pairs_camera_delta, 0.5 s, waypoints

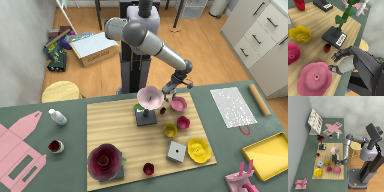R 147 17 812, 24 71 66, -97 23 11, 18, tips 13 24 105, 20 55 105, 5 55 105, -8 34 55. Base. Camera 1713, 10 -49 -86

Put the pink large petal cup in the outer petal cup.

position x=+12 y=+30 z=+25 rotation rx=+0.2 ry=+0.4 rz=-0.2 grip=+1 thumb thumb_x=+0 thumb_y=+0 thumb_z=+0 index index_x=+0 index_y=+0 index_z=+0 middle middle_x=+0 middle_y=+0 middle_z=+0 ring ring_x=+0 ring_y=+0 ring_z=-1
